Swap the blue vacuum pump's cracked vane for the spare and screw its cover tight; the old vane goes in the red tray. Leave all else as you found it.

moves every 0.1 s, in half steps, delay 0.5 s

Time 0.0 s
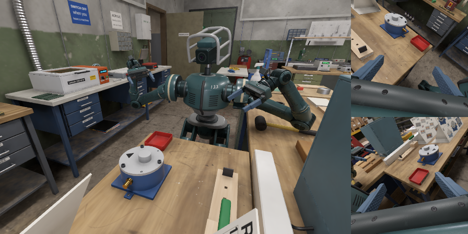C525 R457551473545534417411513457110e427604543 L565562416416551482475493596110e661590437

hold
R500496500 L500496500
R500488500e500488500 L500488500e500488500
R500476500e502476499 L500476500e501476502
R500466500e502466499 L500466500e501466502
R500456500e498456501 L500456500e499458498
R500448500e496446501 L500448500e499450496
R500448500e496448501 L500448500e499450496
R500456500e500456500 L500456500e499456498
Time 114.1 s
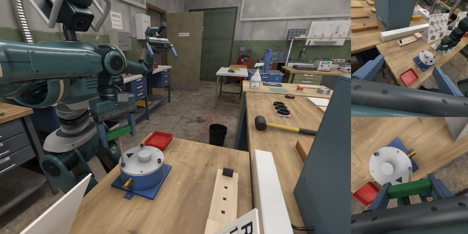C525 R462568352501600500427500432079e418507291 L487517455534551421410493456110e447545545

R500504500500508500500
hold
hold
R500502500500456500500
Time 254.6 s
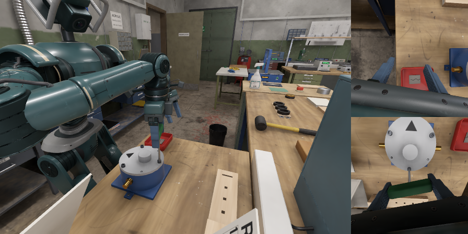C525 R490571357500600500518500598080e442529301 L502583422535591478447500415066e479554506

R500502500502608499500
R498502501502610499500
R498502501502610499500
R499502503500610500500e499494498
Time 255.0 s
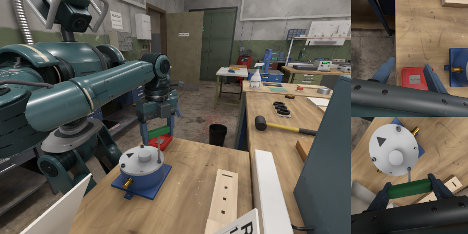C525 R490571357500600500584500554080e442529301 L502582422535591478447500415066e479554506

R501502502500608500500
R501502502502608499500
R500502500501610497500
R498502501501610497500
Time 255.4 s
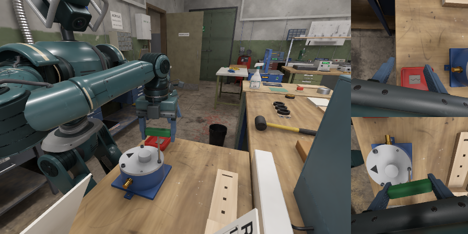C525 R490571357500600500597500475080e442529301 L502583422535591478447500415066e479554506

R501502502502610499500
R501502502502610499500
R501502502499608498500
R501502502499608498500e500498500
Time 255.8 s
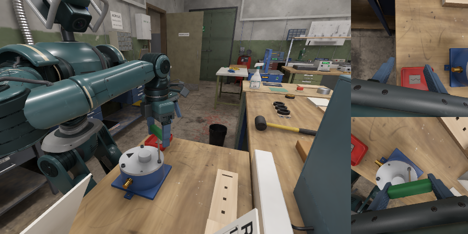C525 R490571357499600500549500413080e442528301 L502583422535591478447500415066e479554506

R501502502501610497500
R500502500501610497500
R501502502502610499500
R501502502502610499500e500494500
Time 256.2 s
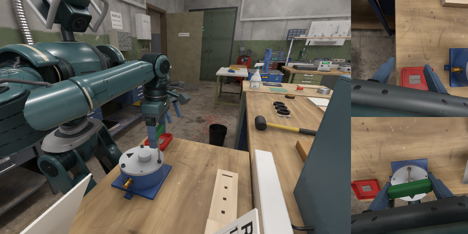C525 R489571357500600500469500405080e442529301 L502582422535591478447500415066e479554506

R501502502500602500500
R500502500500562500500
R500502500500522500500
hold
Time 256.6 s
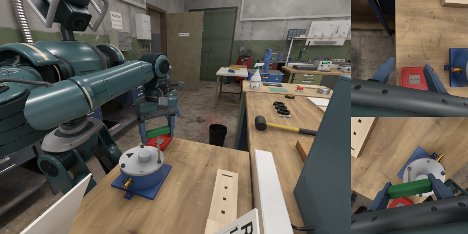C525 R489571357500600500409500458080e442529301 L502582422535591478447500415066e479554506

hold
R500496500500482500500
R500488500500462500500
R500488500500430500500
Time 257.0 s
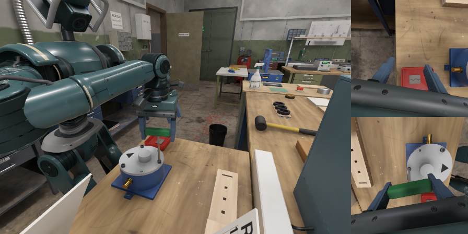C525 R490571357500600500401500515080e442528301 L502583422535591478447500415066e479554506

R500492500500404500500
R500498500500396500500
R500500500500396500500
R499500498501396502500
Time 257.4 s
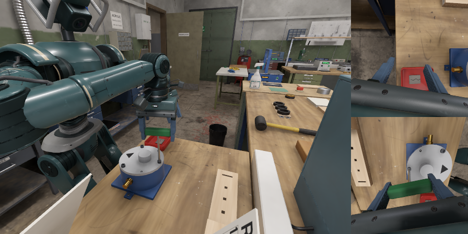C525 R489571357500600500400500507080e442528301 L502583422535591478447500415066e479554506

R499498498500398500500
R502498499500398500500
R500500500498398501500e499492498
R500500500498398501500
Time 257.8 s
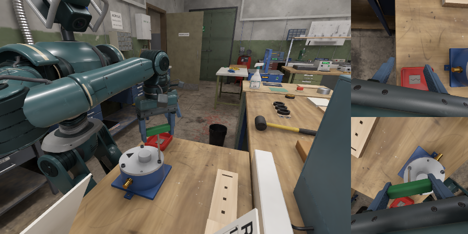C525 R489569358500600500419500442080e442528301 L502582422535591478447500415066e479554506

R500498500500398500500
R500500500501398502500
R500500500501398502500
R503500501500398500500
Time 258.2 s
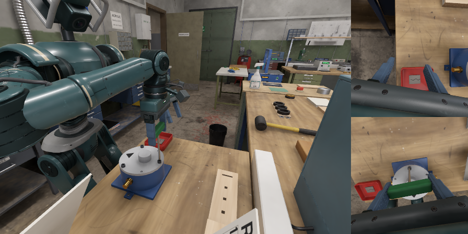C525 R490569357500600500482500402080e442529301 L502582422535591478447500415066e479554506

R502500499500396500500
R500500500500396500500
R500500500500398500500
R501500502500398500500
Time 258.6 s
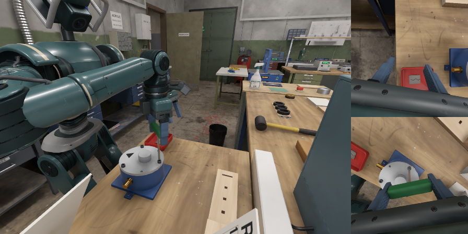C525 R489569357500600500555500417080e442528301 L502583422535591478447500415066e479554506

R501500502499398503500
R500500500499398503500e503494503
R500500500500398500500
R500498500500398500500
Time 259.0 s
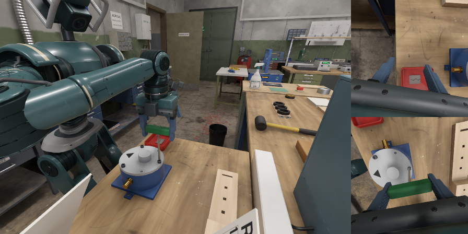C525 R490569357500600500598500479080e442529301 L502583422535591478447500415066e479554506

R500500500500398500500
R500500500501398502500
R500500500501396502500
R500500500500396500500
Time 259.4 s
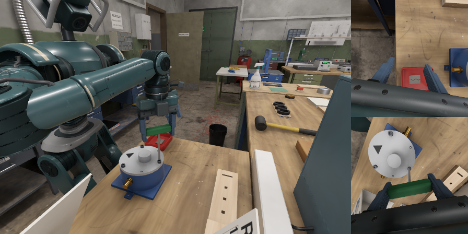C525 R490569357500600500585501553080e443529302 L502582422535591478447500415066e479554506

R500500500500402500500
R498508501500424500500
R499514503500450500500
R500512500500476500500
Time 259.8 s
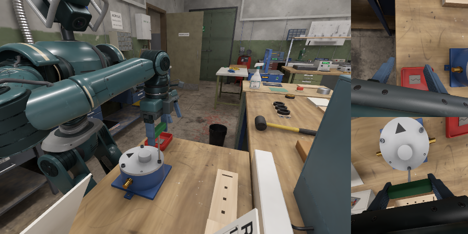C525 R490569357500600500525500597080e442529301 L502583422535591478447500415066e479554506

R500506500500492500500
hold
hold
R500502500500544500500
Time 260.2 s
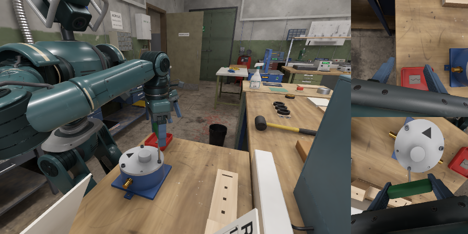C525 R490571357500600500459500591080e442530301 L502583422535591478447500415066e479554506

R500502500500590500500e499492498
R500502500500606500500
R502502499500606500500
R500502500500606500500
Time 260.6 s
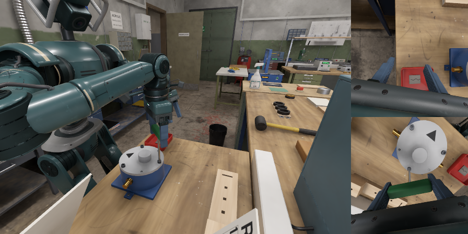C525 R490571357500600500455500589080e442530301 L502582422535591478447500415066e479554506

R500502500502606499500
R500502500502606499500
R500502500502606499500
R500502500500606500500
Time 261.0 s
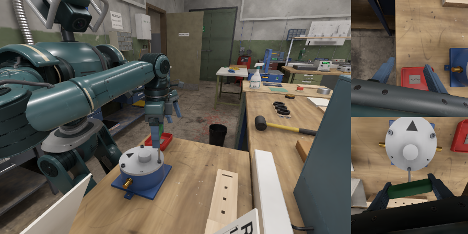C525 R490571357500600500515500599080e442529301 L502583422535591478447500415066e479554506

R500502500500606500500
R498502501502604499500
R498502501501604497500e497494497
R498502501500606500500
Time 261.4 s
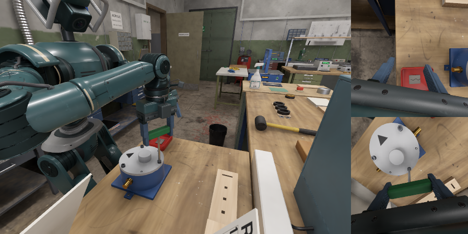C525 R490571357500600500581500558080e442530301 L502582422535591478447500415066e479554506

R500502500500606500500
R500502500502606499500
R500502500502606499500
R501502502502606499500
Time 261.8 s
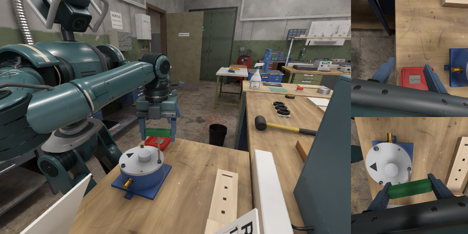C525 R490571357500600500599500484080e442530301 L502583422535591478447500415066e479554506

R499502503499604498500
R499502503499604498500
R501502502502606499500e497498497
R500502500502606499500
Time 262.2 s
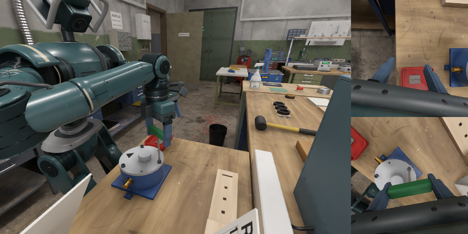C525 R490571357500600500557500418080e442530301 L502582422535591478447500415066e479554506

R501502502502606499500
R501502502499606498500
R501502502499600498500
R500502500502564499500
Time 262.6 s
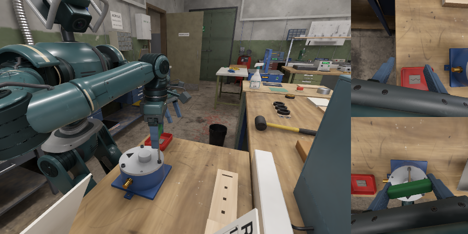C525 R489571357500600499483499402080e442530301 L502582422535591478447500415066e479554506

R500502500502526499500
hold
hold
R501502502499534498500
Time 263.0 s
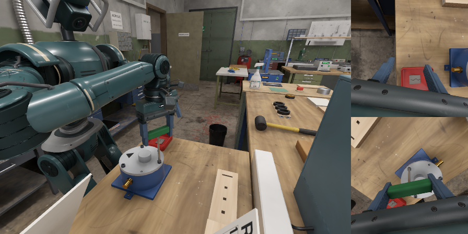C525 R489571357500600499419499442080e442530301 L502583422535591478447500415066e479554506

R501502502499562498500e499492498
R500502500500566500500
R500502500500562500500
R501502502500552500500
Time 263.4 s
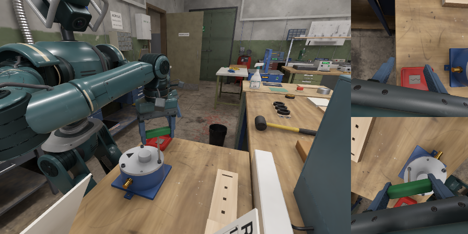C525 R489571357500600500410500457080e442530301 L502583422535591478447500415066e479554506

R501502502500542500500
R501502502498528501500
hold
hold
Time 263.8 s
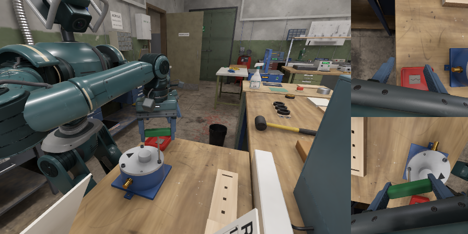C525 R489571357500600500400500491080e442529301 L502583422535591478447500415066e479554506

R500502500500500500500
R500500500500492500500
R501492502498490501500
R500480500500486500500
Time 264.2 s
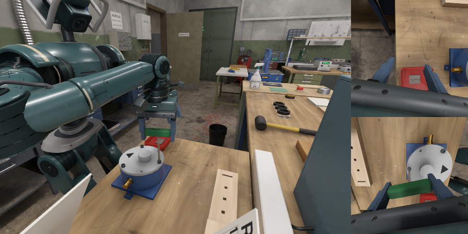C525 R489571357500600500401500511080e442529301 L502582422535591478447500415066e479554506

R500460500500476500500
R504454494500464500500
R521462469500460500500
R541472443500458500500
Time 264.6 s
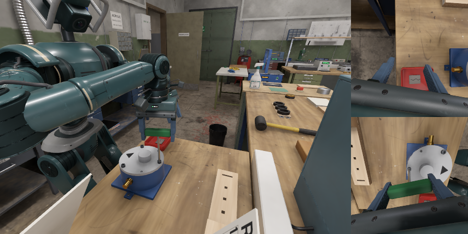C525 R489571357500600500400500507080e442529301 L502583422535591478447500415066e479554506

R554486424500458500500
R559496415500458500500
R562500412499460498500
R562500412497460499500
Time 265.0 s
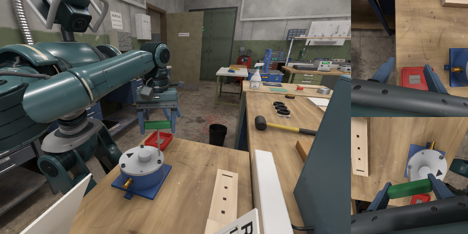C525 R490564356500600500401500486080e443527302 L502582422535591478447500415066e479554506

R562500412497458499500
R563502414499458498500
R563508414500458500500
R560518417497458499500
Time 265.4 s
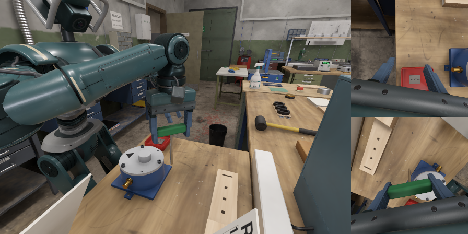C525 R502561340499600501410500457080e441526300 L502583422535591478447500415066e479554506

R550536430497458499500
R539548446499458498500
R527548462499458498500
R516538478497462499500
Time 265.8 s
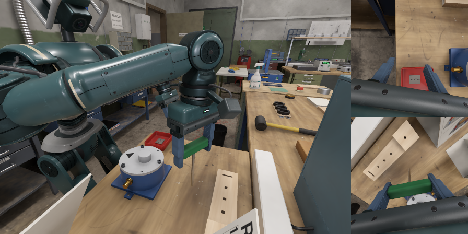C525 R515561320500600501427500431080e444525302 L502583422535591478447500415066e479554506

R509522490498476501500
hold
hold
hold
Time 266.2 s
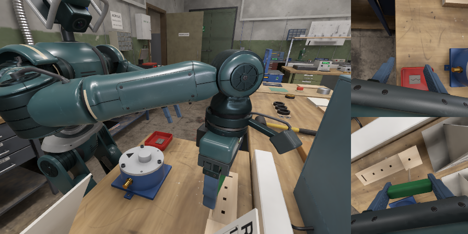C525 R524569306500600501452501412080e450525308 L502583422535591478447500415066e479554506

R505504498
R511508495501498502500
R511510495
R509508496500500500500
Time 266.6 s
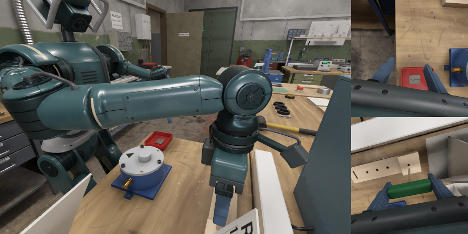C525 R526573304499600500465500406080e452527309 L502583422535591478447500415066e479554506

R505508498
R502510499
R500512500
R500512500
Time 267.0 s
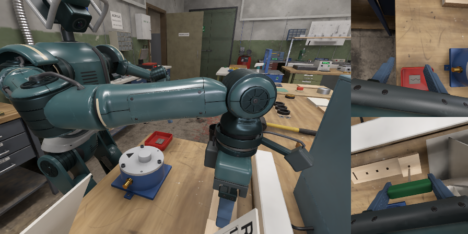C525 R528575303499600500466500406080e454527312 L502583422535591478447500415066e479554506

R500508500
hold
hold
hold
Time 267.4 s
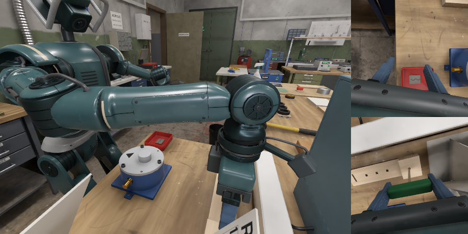C525 R528577303499600500466500406080e455528313 L502583422535591478447500415066e479554506

R500516500
R500532500
R500544500
R500544500
R500534500
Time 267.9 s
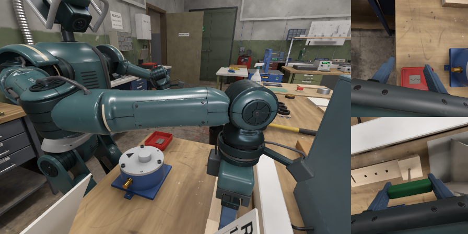C525 R528578303499600500466500406080e455528312 L502583422535591478447500415066e479554506

R501522502
R501510502
hold
R500500500
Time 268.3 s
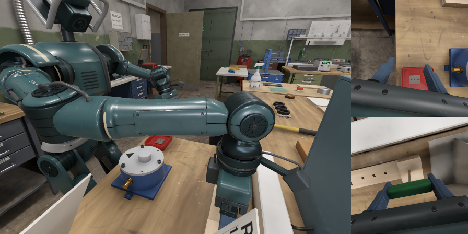C525 R528584303499600500466500406080e454531313 L502583422535591478447500415066e479554506

hold
R500500500500500500517
hold
hold
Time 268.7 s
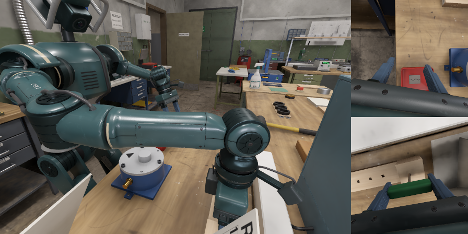C525 R528590303499600500466500406080e454534313 L502583422535591478447500415066e479554506

hold
R500496500
R500482500
R500464500
R498442501
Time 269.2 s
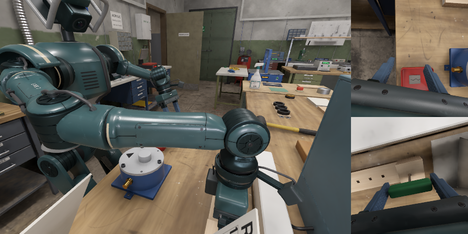C525 R528590303499600500466500406094e454534313 L502583422535591478447500415066e479554506

R496430500499500498500
R486432504495500489500
R478438510490500478500
R469446514487500471500
